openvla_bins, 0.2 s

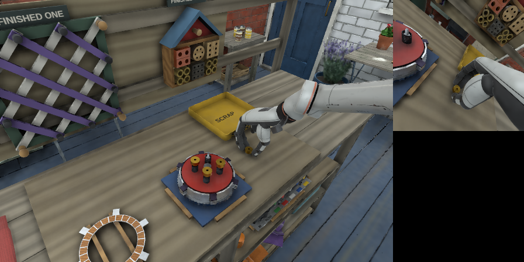R 189 61 850, -3 78 62, -64 -49 59, 25, tips 20 44 176, 34 91 178, 9 90 177, -14 61 79, -32 59 72. Base. Camera 614, 3 -78 -63

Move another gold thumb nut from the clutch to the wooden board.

128 127 127 128 128 128 49 128 128 128 128 128 128 128 128 128 128 127 129 128 127 129 128 128 128
